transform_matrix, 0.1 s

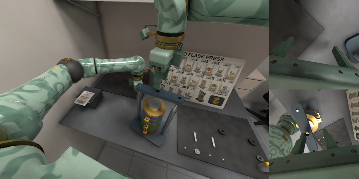R 411 51 310, -1 -4 -100, 98 -21 0, 48. L 542 193 63, 0 2 -100, -83 -55 -1, 110. Base. Camera 134 31 538, 64 27 -72, 39 -92 0
right matrix: 0.214 0.977 -0.012 0.411 0.976 -0.214 -0.040 0.051 -0.041 -0.004 -0.999 0.310; gripper: 0.048
left matrix: 0.552 -0.834 0.003 0.542 -0.833 -0.552 0.020 0.193 -0.015 -0.013 -1.000 0.063; gripper: 0.110
base: 0.000 0.000 0.000

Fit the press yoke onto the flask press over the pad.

right matrix: 0.179 0.984 -0.014 0.394 0.979 -0.180 -0.099 0.052 -0.099 0.004 -0.995 0.309
left matrix: 0.552 -0.834 0.004 0.542 -0.833 -0.552 0.020 0.193 -0.014 -0.014 -1.000 0.063
